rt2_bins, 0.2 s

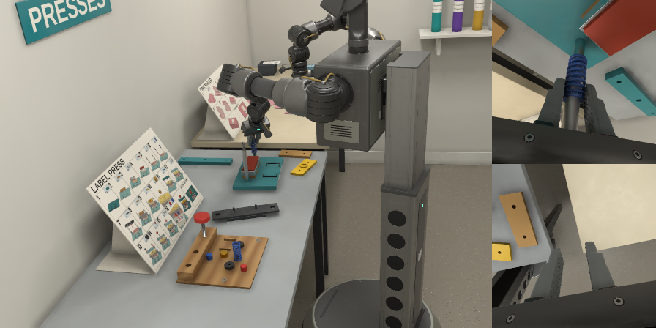R 461 -420 992, 0 0 -100, 27 -96 0, 29. L 559 -135 893, 38 -32 -87, 64 77 0, 24. Base. Camera -508 1626 1759, 48 -76 -43, -86 -49 -9

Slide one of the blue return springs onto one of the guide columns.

0 128 128 128 128 128 128 189 128 128 112 128 128 128 254 128 128 128
